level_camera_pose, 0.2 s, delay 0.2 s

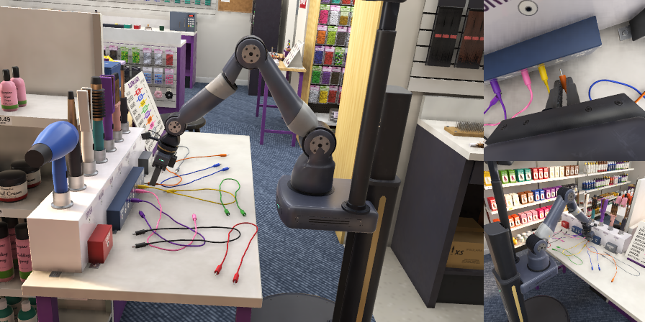R -263 621 1418, -34 94 -1, -1 1 100, 11. Base. Camera 661, 2 35 94, 100 -7 0
R434655605466594499499501600011 B500500500

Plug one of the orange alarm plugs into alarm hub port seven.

R434655605466594499499501600000
